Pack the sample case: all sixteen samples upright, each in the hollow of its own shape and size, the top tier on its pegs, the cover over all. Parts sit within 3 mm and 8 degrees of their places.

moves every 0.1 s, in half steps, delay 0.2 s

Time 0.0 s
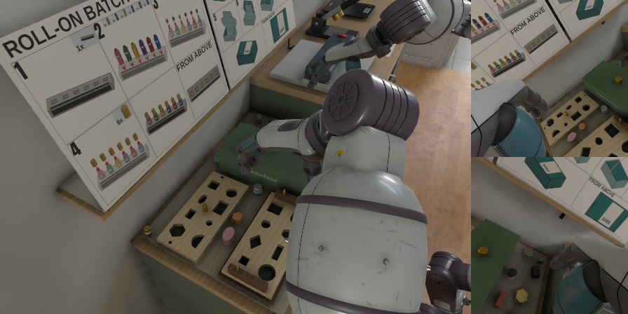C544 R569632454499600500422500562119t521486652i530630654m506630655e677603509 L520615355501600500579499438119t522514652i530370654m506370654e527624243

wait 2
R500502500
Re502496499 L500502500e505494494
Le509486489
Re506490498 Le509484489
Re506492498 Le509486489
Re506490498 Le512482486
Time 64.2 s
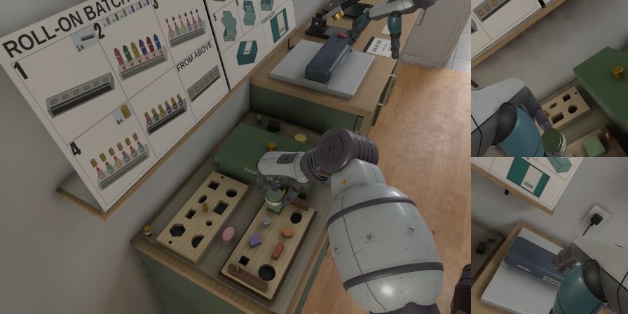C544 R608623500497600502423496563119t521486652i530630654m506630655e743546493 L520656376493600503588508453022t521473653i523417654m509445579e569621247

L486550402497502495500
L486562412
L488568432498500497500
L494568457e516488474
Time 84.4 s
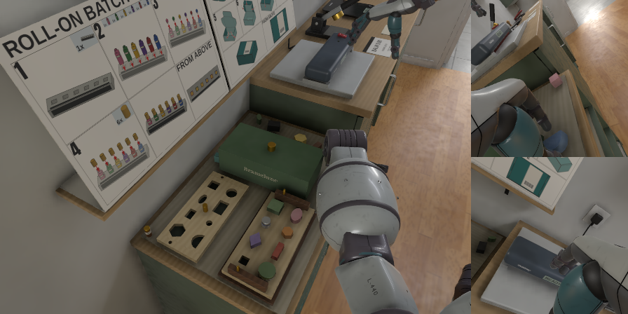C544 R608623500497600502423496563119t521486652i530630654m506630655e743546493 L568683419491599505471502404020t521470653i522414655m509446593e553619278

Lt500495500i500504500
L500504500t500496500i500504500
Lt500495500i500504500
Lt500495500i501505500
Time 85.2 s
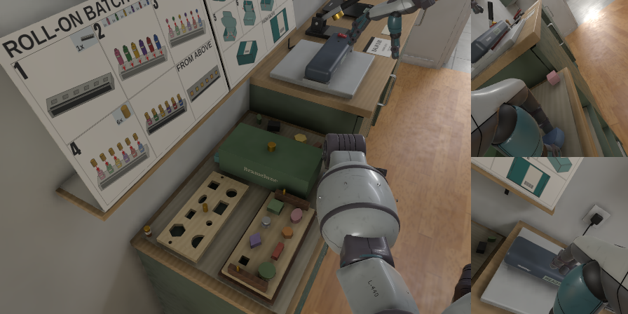C544 R608623500497600503423496563119t521486652i530630654m506630655e743546493 L568686419491599506471503404008t521462654i523421655m509446593e554620278

L500482503m500500496
L509478516t501490498i501509498m500500496
L524478534503500500500m500500496
L538488561m500500496
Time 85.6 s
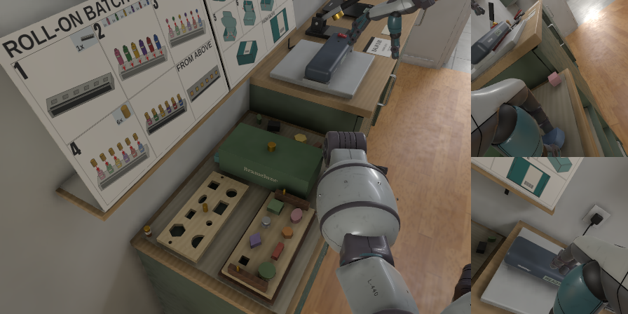C544 R607623500497600503423496563119t521486652i530630654m506630655e743546493 L568684419491599505471503404007t522461653i524423654m509445588e554619278

L544498582502500503500m500500496
L537500597501500502500
L526502595498500501500t501491497m500500496
L510502576
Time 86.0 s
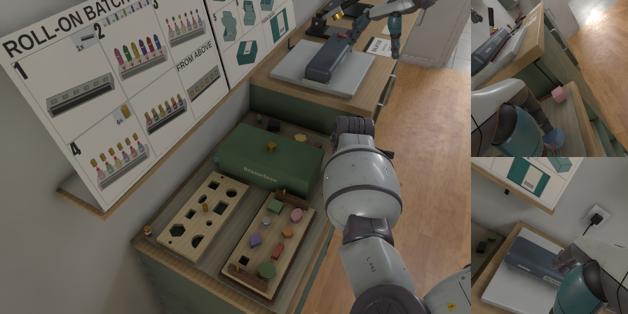C544 R608623500497600503423496563119t521486652i530630654m506630655e743546493 L576682432490599507471504404007t521461653i524422655m509445583e556623289

L507504551499500498500
L502504523m500499498
hold
L499500498
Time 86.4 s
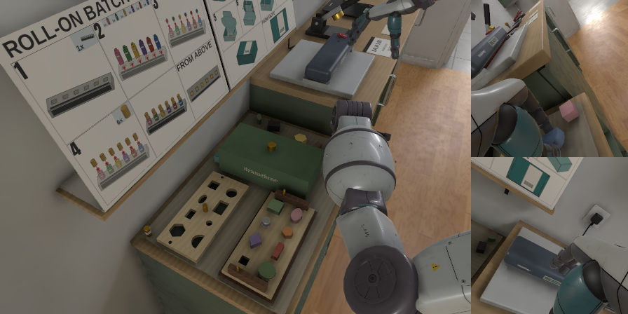C544 R607623500497600502423496563119t521486652i530630654m506630655e743546493 L578682447491599505471502404007t521461653i524422655m509445580e559626305

hold
hold
L500508500
L500516500
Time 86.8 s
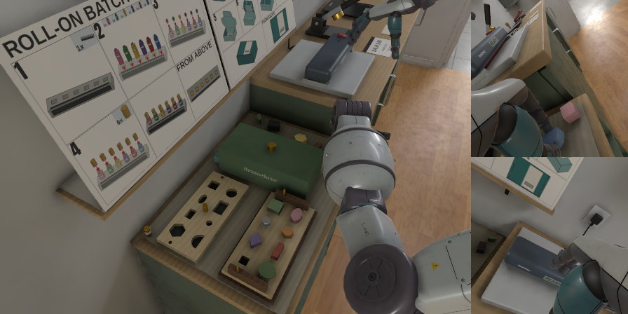C544 R608623500497600503423496563119t521486652i530630654m506630655e743546493 L578682447491599506471503404007t521461653i524422655m509444578e559626306

L500518500
L500512500
L500506500
L500504500
